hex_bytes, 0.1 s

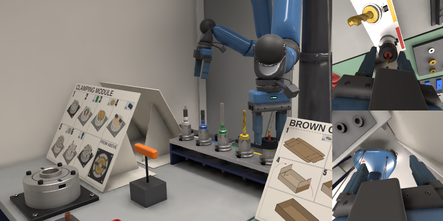R 153 193 1678, -18 98 -4, -24 -1 97, 94. L 251 270 886, 0 100 0, 99 0 13, 49. Base. Camera 427, -1 21 98, 100 5 0

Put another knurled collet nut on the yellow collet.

8008008008008008000008028017C3800800800664800800800
